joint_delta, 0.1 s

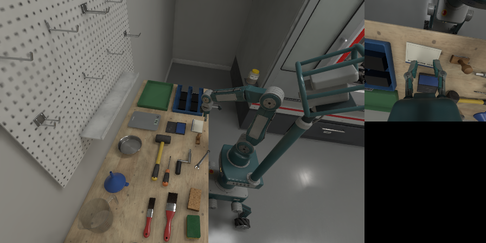R joints 28 -4 125 -7 61 -35, 302 -172 1019, -9 -7 -99, -19 98 -5, 32. Base. Camera 462 711 1857, 0 -70 -72, -99 -10 10

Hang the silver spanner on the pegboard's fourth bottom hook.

R415471521468535522500 B500500500
